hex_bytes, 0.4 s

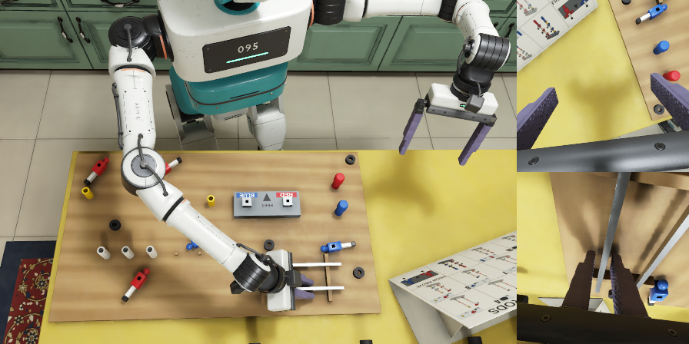R 175 1070 187, 57 82 1, -3 0 100, 22. L 444 838 457, -6 94 -34, -98 0 18, 128. Base. Camera 1103, 4 90 43, 100 -5 0

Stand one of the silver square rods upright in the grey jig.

80A7FD809800800800FFF800800800800800800000800800800
